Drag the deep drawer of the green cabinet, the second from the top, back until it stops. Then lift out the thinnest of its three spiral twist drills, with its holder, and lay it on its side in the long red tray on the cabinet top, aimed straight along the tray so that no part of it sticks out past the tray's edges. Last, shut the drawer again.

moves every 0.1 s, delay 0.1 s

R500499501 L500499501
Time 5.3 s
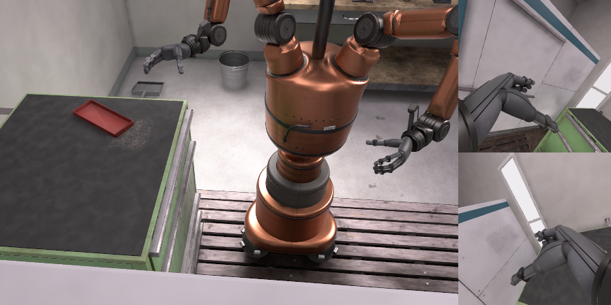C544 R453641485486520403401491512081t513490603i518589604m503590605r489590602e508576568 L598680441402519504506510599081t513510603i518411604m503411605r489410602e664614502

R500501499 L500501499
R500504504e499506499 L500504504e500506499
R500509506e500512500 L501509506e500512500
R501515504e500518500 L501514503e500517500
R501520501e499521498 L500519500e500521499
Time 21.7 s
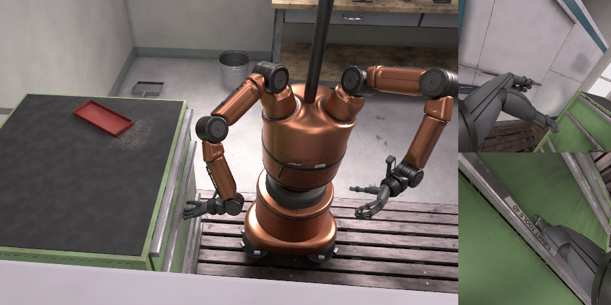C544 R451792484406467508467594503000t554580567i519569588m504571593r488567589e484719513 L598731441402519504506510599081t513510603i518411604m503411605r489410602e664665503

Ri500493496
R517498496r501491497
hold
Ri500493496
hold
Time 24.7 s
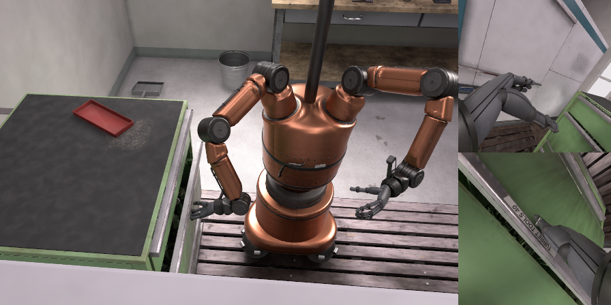C544 R458793483405470508470595503000t554580567i519566588m504571593r489565589e486719511 L598732441402519504506510599081t513510603i518411604m503411605r489410602e664665503

R515497497r501495499
R517497497
R520498497r501494498
R522498497i500496497
R524498496r500493497
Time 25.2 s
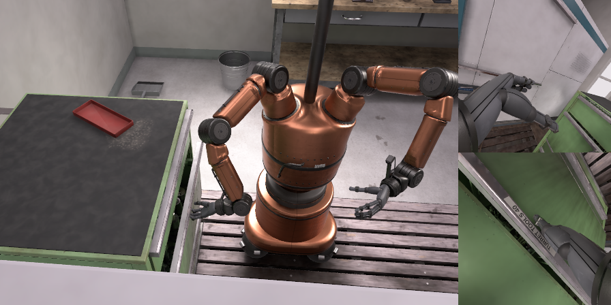C544 R460792483406467508467594503000t554580567i519569589m504571593r489567590e487720510 L598731441402519504506510599081t513510603i518411604m503411605r489410602e664665503

R526498496i500495496r500492497
R528499496i500494496
R528499496r500491496
R529499496i500493496
R529499496i500493496 L503499501
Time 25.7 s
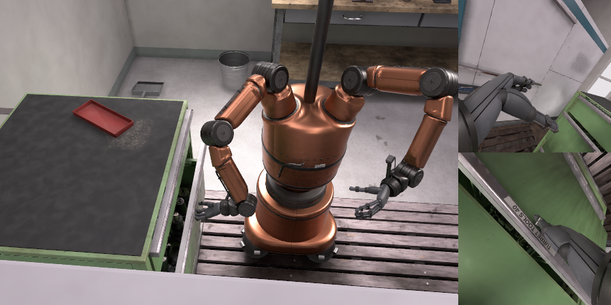C544 R465792483406467508467594503000t554580567i519569589m504571593r489567589e490721508 L598731441402519504506510599081t513510603i518411604m503411605r489410602e664665503

R529498496
R529498496i499494496r501492497
R529498496r501492497
R528498496
R528498496i500494496r500492497
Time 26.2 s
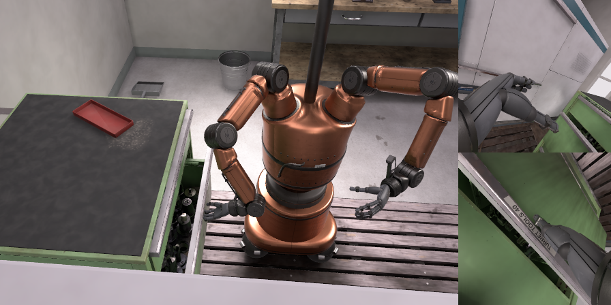C544 R474792482406468508468595503000t554580567i519568588m504571593r489566588e493723506 L598731441402519504506510599081t513510603i518411604m503411605r489410602e664665503

R528498496
R529498496
R530498496
R530498496
R532498496
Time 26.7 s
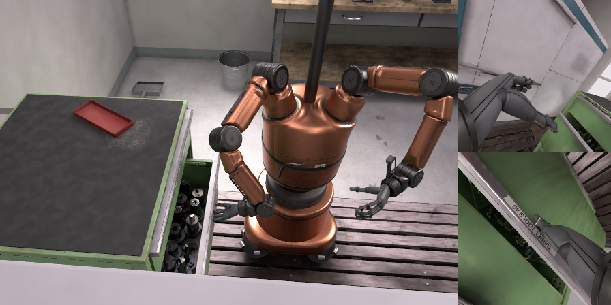C544 R482792481406468508468595503000t554580567i520567587m504571593r489566588e498725504 L598731441402519504507510599081t513510603i518411604m503411605r489410602e664665503

R533498496i499495497
R534498496r500492498
R535498496e519499489
R536498496e522495487
R538498495i500494497e526494486
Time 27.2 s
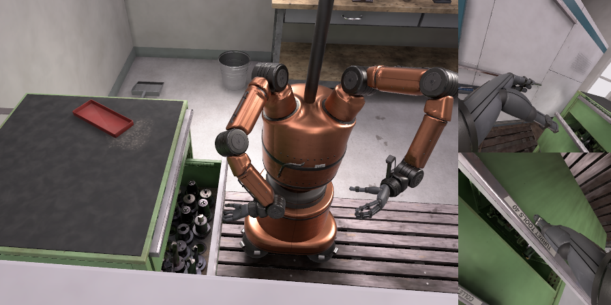C544 R493792481406467508468595503000t554580567i519568588m504571593r489566589e505726500 L598731441402519504506510599081t513510603i518411604m503411605r489410602e664665503

R539498495e528494486
R539498495e528493487
R539498496e528493488
R538498496e528493489
R536498496e526494491
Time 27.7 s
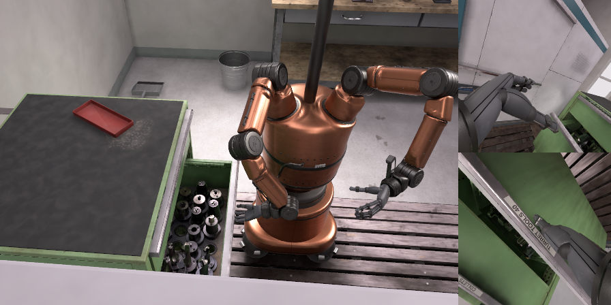C544 R505792480406467508467594503000t554580567i520568588m504571593r489566589e518723494 L598731441402519504506510599081t513510603i518411604m503411605r489410602e664665503

R534498496i499494496r500492497e522498494
R531498496e516501497
R529497497
R526497497498499497500 L502499501
R524497497r501494498
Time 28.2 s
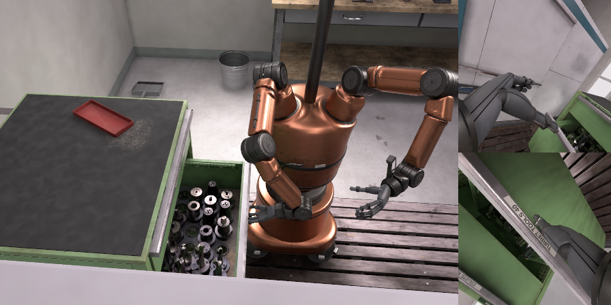C544 R517793479405469508469595503000t554580567i519566587m504571593r489565588e527725493 L598731441402519504506510599081t513510603i518411604m503411605r489410602e664665503

R522497497
R520497497i500497498
R519497498r500495498
R518497498i500497499r500496499
R517497498i500498499
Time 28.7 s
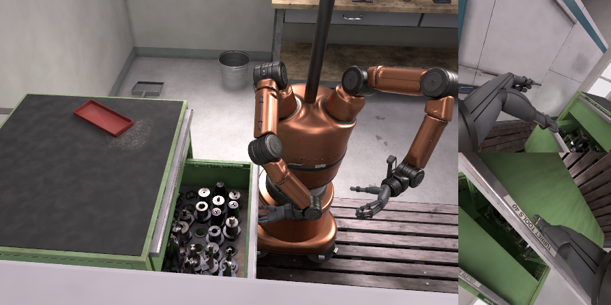C544 R525793478405470507470595503000t554580567i519566587m504571593r489564588e532726492 L598731441402519504506510599081t513510603i518411604m503411605r489410602e664665503

R516497498
R515497498e514496498
R515497498i499497499r499496499e514495498 L501499501
R514497498i499498499e511497499
R513498499
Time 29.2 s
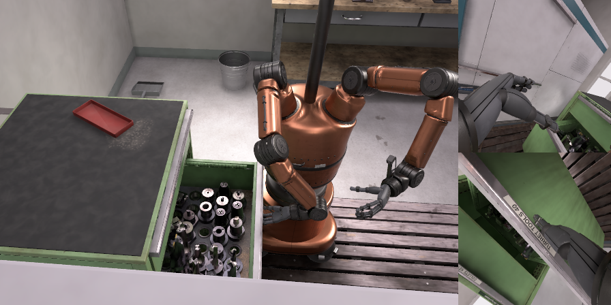C544 R530792478405469508469595503000t554580567i520567588m504571593r489566589e537726492 L598731441402519504506510599081t513510603i518411604m503411605r489410602e664665503

hold
hold
R507500499
R504503499e504498499
R502508499i500497498e508498499
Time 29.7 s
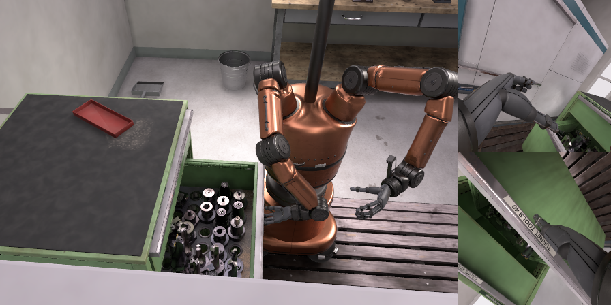C544 R530793478405469508469595503000t554580567i519566588m504571593r489564589e538726492 L598731441402519504506510599081t513510603i518411604m503411605r489410602e664665503

R502513499e512501500
R505515500r500499499e515504502
R510513500i500500499r500501499e522506502
R519508500i500501500e529503503 L501498502
R526503499i500502501r500503501e535501504
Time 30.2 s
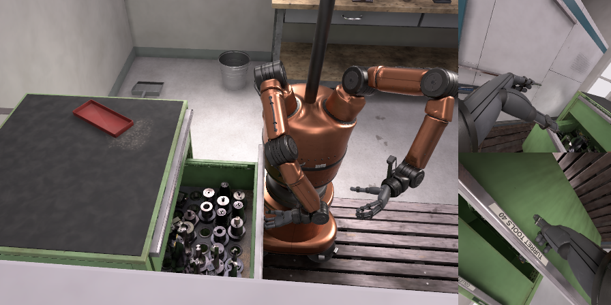C544 R534800477405470508470596502000t554580567i519565587m504571593r488562587e548727493 L599731441402519504506510599081t513510603i518411604m503411605r489410602e664665503

R530498498i500502501r500503501e536497506
R529491498i500502501e533492505 L500499501
R521474499e526474499
R510459499500500499500e518452495
R498451499500500497500e505443492
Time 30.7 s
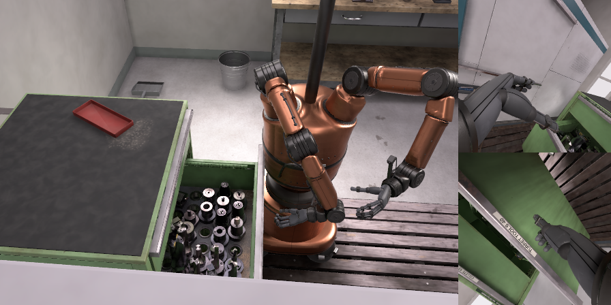C544 R546790476404471507471596502000t554580567i519567588m504571593r488565588e564715493 L599731441402519504506510599081t513510603i518411604m503411605r489410602e664665503

R488452497499500494500e488442492 Le500502499
R475456493499501490500
R464461490499501487500
R458463489499500485500
R459464490498500485500
